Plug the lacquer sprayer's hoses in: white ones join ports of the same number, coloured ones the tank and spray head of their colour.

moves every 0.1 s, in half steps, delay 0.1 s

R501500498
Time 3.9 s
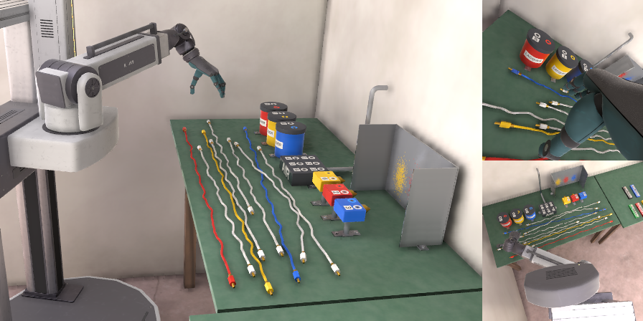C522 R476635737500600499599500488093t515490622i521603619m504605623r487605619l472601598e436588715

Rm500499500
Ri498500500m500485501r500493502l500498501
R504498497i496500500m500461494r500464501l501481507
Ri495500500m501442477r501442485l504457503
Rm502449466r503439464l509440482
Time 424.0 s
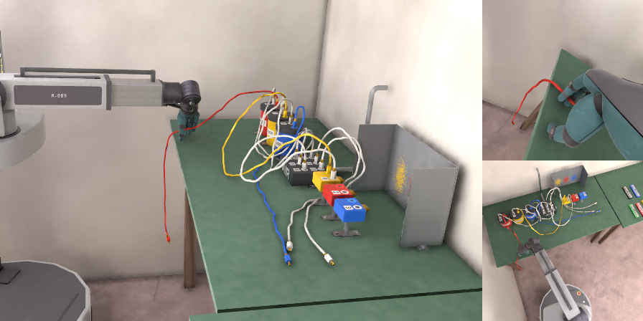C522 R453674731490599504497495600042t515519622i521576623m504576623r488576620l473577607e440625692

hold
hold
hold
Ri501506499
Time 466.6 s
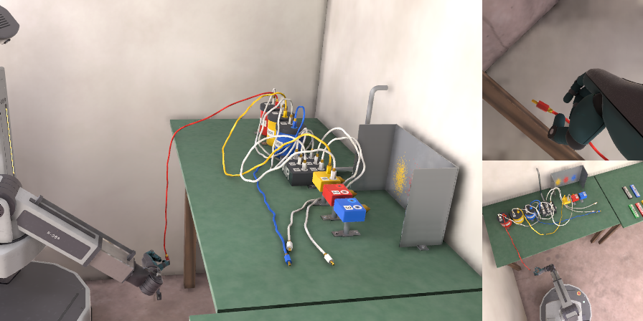C522 R436810728551503586415516550008t518528604i518567605m506536587r492531578l482533570e414785668

hold
R501500498
R502502501
R504512518500498500500
R509524536500496500500
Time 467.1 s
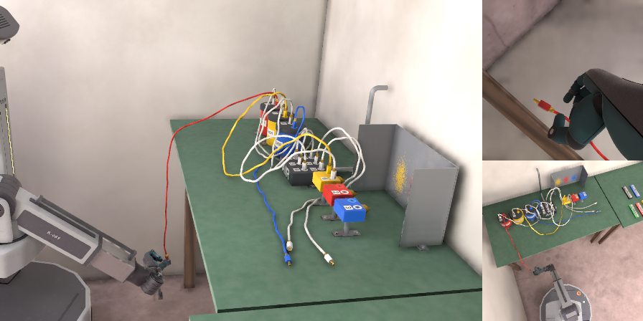C522 R437812731550503586415516549008t518528604i518567605m506536587r492531578l482533570e415786669

R513520545500496500500
R515508541502496501500
R513500531
R512498522
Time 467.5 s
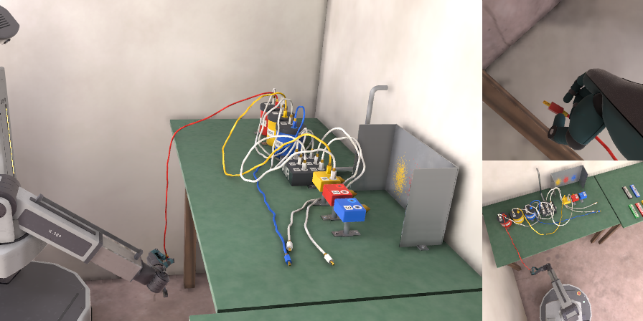C522 R439814739549503587413515548008t518528604i518567605m506536587r492531578l482533570e420789676

R505498512
hold
hold
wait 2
R502500501
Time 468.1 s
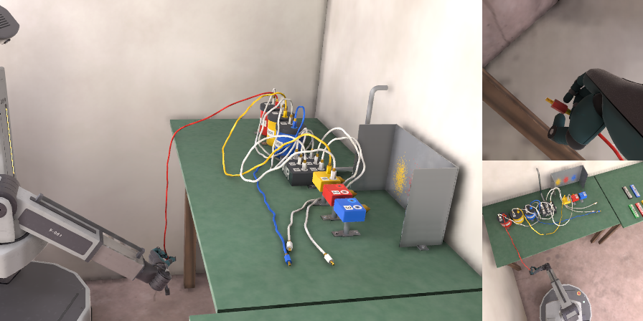C522 R440814740549503587413515548008t518528604i518567605m506536587r492531578l482533570e420789678

hold
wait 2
Rt500503500i501497500
Rt500505500i501495499
hold
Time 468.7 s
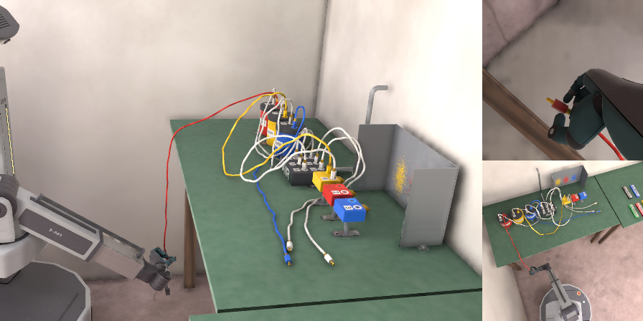C522 R440814740549503587413515548003t518532604i518564605m506536587r492531578l482533570e420789678

Ri500495499
Ri500496499
Rt500501500i501496499
Rt500502500i501496499
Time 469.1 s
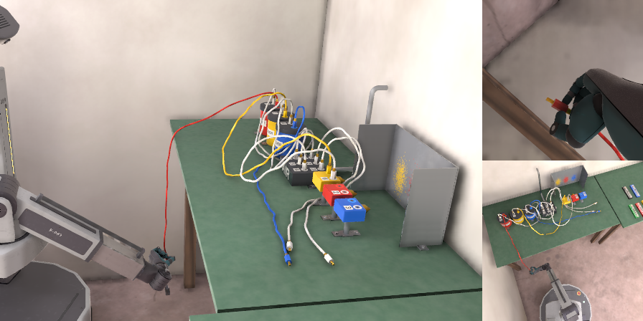C522 R440814740549503587413515548000t518533604i519560604m506536587r492531578l482533570e420789678

Rt500500499i500499499m500500499r500500499
Rt500502498i500497499m500498496r500499496l501499497
hold
Rt500504499i501496499m500498496r500499496l502499496
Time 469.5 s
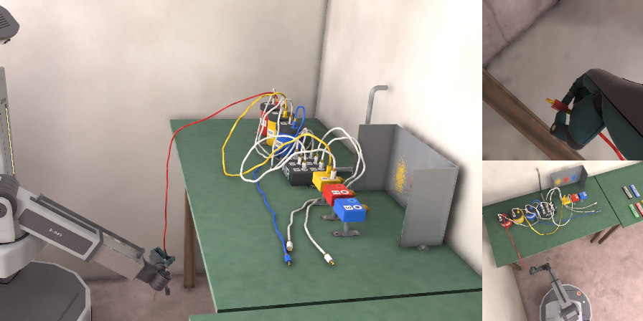C522 R440814740549503587413515548000t518534603i519559604m506535584r492530576l482532568e420789678

Ri501496498m500498496r500499496l502499496
R498500495m500498496r500499496
R495500488m500499496r500499496l501499496
R491502482m500499496r500499496l501500497
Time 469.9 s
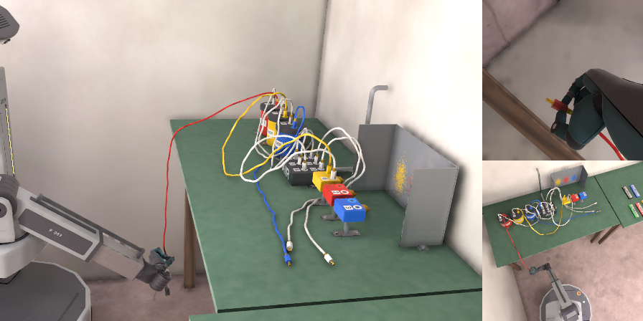C522 R439814739549503587413515548000t518535604i519559604m506533579r492529572l483531563e420789677

R490502479
R488504476m500499496r500499496l500500498
R486504470
R488504474
